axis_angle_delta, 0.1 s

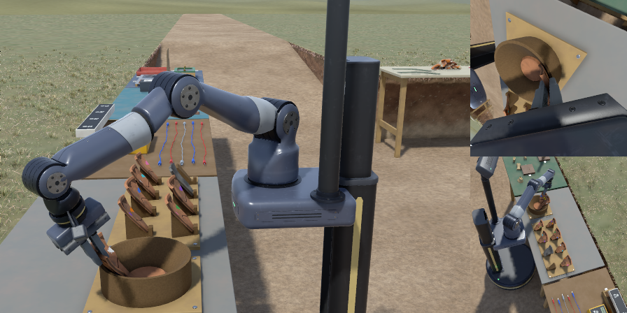R 483 377 109, -32 -31 -90, 70 56 -44, 8. Base. Camera 278 1383 623, -8 -96 -29, -100 8 0

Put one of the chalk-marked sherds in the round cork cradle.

position: 0.1 -0.2 -0.4; gripper: 0.0
base: 0.0 0.0 0.0
